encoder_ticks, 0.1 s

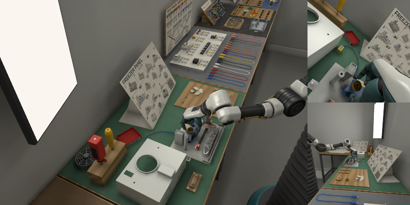R joints 34 0 67 -26 -74 46, 605 -303 85, 0 0 -100, 71 -71 0, 25, tips 15 19 124, 15 75 126, 6 43 74, -10 41 65, -22 39 60. Torso joints 448. Base. Camera 994 415 927, -22 -73 -64, -95 32 -3
2437,2050,2807,1751,1203,2575,25,15,19,124,15,75,126,6,43,74,-10,41,65,-22,39,60,448,0,0,2048

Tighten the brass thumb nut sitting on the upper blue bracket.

2391,2040,2882,1744,1175,2564,25,15,19,124,15,74,126,6,44,73,-10,41,65,-21,39,59,448,0,0,2048
